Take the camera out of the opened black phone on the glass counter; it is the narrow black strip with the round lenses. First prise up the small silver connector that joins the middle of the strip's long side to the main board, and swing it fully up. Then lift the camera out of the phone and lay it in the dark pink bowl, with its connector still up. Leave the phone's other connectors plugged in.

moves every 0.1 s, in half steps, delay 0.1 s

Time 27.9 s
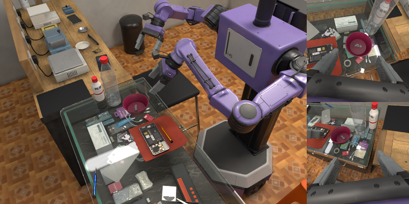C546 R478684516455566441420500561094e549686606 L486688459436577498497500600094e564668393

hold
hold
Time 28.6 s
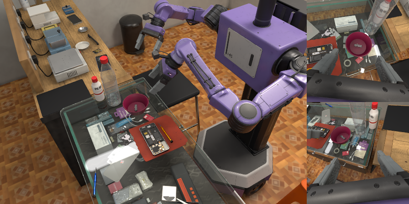C546 R478684516455566441420500561094e549686606 L486688459436577498497500600094e564668393

done
